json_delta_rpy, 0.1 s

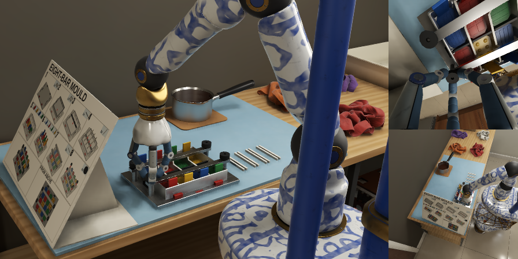R 362 211 76, 0 -1 -100, -85 -53 0, 21, tips 0 -19 146, 14 9 147, -17 9 147. Base. Camera -595 789 701, 74 -53 -41, -57 -82 4

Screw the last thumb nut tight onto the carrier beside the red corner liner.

{"arm": {"rotation": {"roll": 0.0, "pitch": 0.0, "yaw": 1.0}, "grip": 0.15, "index": {"index_x": 2.1, "index_y": 0.0, "index_z": 0.1}, "middle": {"middle_x": -2.1, "middle_y": 0.1, "middle_z": 0.1}}}
